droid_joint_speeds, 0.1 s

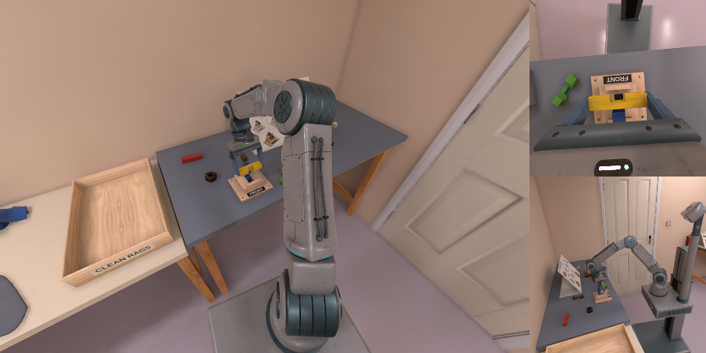R joints 24 36 31 88 -19 81 3, 544 -46 111, -33 -5 -94, -15 99 0, 95. Torso joints 461. Base. Camera -1 119 635, 65 -27 -71, -39 -92 0

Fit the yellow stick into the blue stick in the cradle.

[-0.03, 0.09, -0.05, 0.11, -0.04, -0.20, 0.05, 0.23, 0.001, 0.000, 0.000, 0.00]
